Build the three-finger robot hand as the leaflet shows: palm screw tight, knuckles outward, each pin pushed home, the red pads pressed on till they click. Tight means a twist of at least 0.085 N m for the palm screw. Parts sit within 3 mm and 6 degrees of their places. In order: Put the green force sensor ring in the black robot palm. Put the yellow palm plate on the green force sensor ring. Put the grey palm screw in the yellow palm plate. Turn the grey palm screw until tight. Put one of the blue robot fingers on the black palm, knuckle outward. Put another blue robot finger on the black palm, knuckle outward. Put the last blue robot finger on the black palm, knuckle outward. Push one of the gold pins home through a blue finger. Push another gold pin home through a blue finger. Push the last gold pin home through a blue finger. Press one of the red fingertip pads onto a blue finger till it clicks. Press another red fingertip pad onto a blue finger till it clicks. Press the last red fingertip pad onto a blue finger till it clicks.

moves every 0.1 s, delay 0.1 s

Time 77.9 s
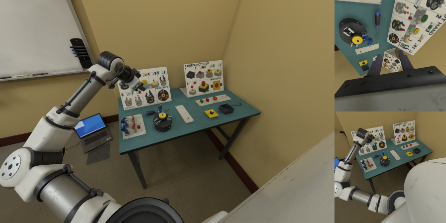C541 R463572391524571566426470560046e410577284 E474541

R481500496486475467500e498514496
R481500496484476468500e498510495
R481500495482476468500e499505498
R481500496481475469500e499502498
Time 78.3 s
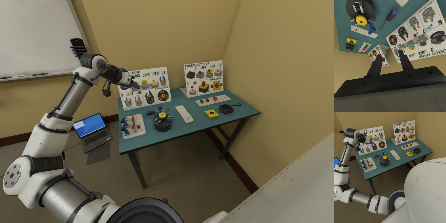C541 R454571389538571559407529524046e410581283 E474541

R481501496479475470500e499503497
R481500496478476471500e500500500
R481500495477476472500e500497501
R481500495475475473500e500494501
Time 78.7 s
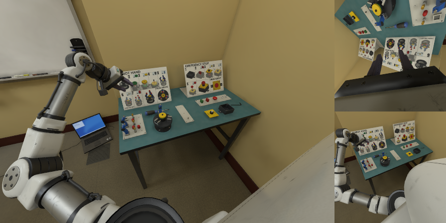C541 R447572388547571552423562484046e409581282 E474541

R480500495474475475500e500491501
R481500495473476476500
R481500495472476477500
R480501495470476478500
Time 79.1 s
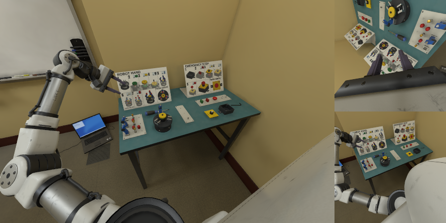C541 R438572386556571542462567437046e410578283 E474541

R480502496470476480500e503486505
R481509496472478483500e502489503
R482518495474480486500
R483532495478484489500
